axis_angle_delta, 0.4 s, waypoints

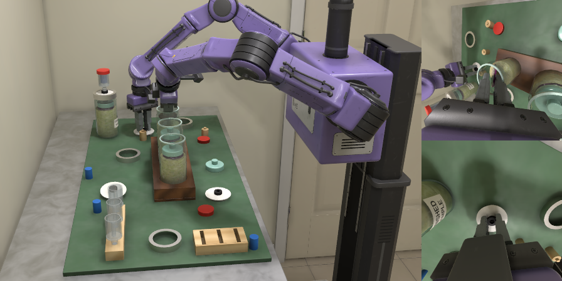R 567 -370 36, 0 0 -100, -87 -49 0, 20. L 494 -179 171, -1 -58 -82, 1 82 -58, 14. Base. Camera 584 1337 735, -13 -91 -40, -99 14 1

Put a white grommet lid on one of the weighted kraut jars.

right position: -0.3 1.2 6.3; rotation: 0.01 -0.07 1.00 2.5; gripper: 1.4
left position: 0.0 0.2 1.0; gripper: 1.4
base: 0.0 0.0 0.0
